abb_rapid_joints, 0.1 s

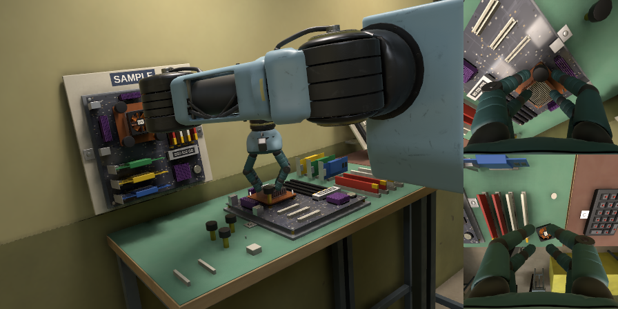R joints 100 82 -96 123 -87 92 -49, 385 -326 126, 0 0 -100, 0 -100 0, 16, tips 19 -16 131, 19 16 131, -19 16 131, -19 -17 131. L joints 87 26 -91 98 -93 88 119, 452 50 74, 0 0 -100, 67 74 0, 30, tips 19 23 131, 19 -23 131, -19 -23 131, -19 23 131. Torso joints 686. Base. Camera -227 592 350, 82 -54 -22, -57 -82 -11
T_ROB_R: MoveAbsJ [99.6,82.2,-95.6,123.4,-86.9,92.4,-48.9], vmax, fine, tool0;
T_ROB_R: g_MoveTo 16.1;
T_ROB_R: Set_thumb [18.6,-16.0,131.0];
T_ROB_R: Set_index [18.6,16.3,130.9];
T_ROB_R: Set_middle [-18.6,16.3,130.8];
T_ROB_R: Set_ring [-18.6,-16.5,130.7];
T_ROB_L: MoveAbsJ [86.8,26.1,-91.3,97.7,-93.2,87.6,119.4], vmax, fine, tool0;
T_ROB_L: g_MoveTo 30.1;
T_ROB_L: Set_thumb [18.8,23.4,130.8];
T_ROB_L: Set_index [18.6,-22.9,131.0];
T_ROB_L: Set_middle [-18.6,-22.8,131.0];
T_ROB_L: Set_ring [-18.6,23.3,130.8];
Set_torso [686.1];
Set_base [0.0,0.0,0.0];

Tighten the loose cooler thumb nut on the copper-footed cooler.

T_ROB_R: Set_thumb [18.4,-16.3,130.9];
T_ROB_R: Set_index [18.6,17.0,131.1];
T_ROB_R: Set_middle [-18.6,16.0,130.8];
T_ROB_R: Set_ring [-18.6,-16.0,130.5];
T_ROB_L: MoveAbsJ [86.0,27.9,-90.3,97.8,-93.8,88.2,157.7], vmax, fine, tool0;
T_ROB_L: Set_thumb [18.8,23.5,130.8];
T_ROB_L: Set_index [18.6,-22.3,130.9];
T_ROB_L: Set_middle [-18.6,-22.5,130.9];
T_ROB_L: Set_ring [-18.6,22.6,130.9];
Set_base [0.1,0.0,0.0];
